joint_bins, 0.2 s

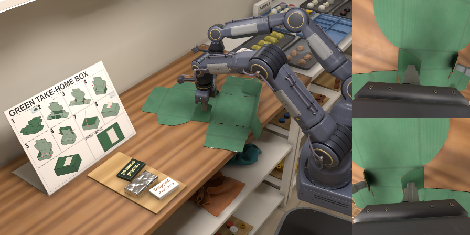R joints -8 53 1 56 -7 75 -2, 609 -108 49, -6 24 -97, 22 -94 -25, 0. L joints -15 45 -1 75 -7 59 31, 570 58 49, 6 -24 -97, 23 -94 25, 0. Torso joints 391. Base. Camera -60 1496 1065, 38 -73 -56, -89 -46 -1

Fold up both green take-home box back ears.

122 132 124 135 123 117 134 1 122 139 124 124 123 126 135 0 128 128 128 128
